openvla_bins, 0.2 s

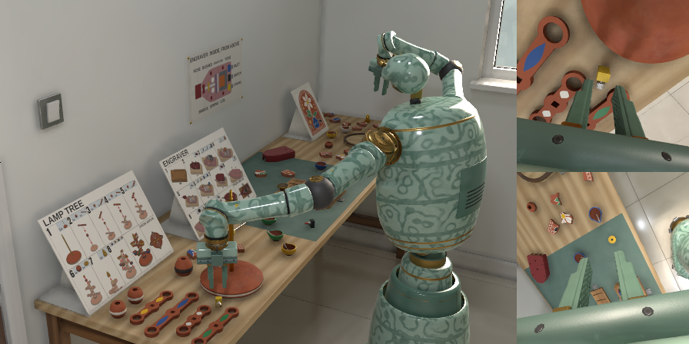R 488 -329 2684, -3 80 60, 71 44 -55, 29. L -114 314 1895, 1 93 36, 100 -3 5, 25. Base. Camera 1079, 1 -93 -38

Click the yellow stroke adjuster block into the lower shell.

128 128 128 128 128 128 66 128 141 133 129 129 129 58 128 128 128
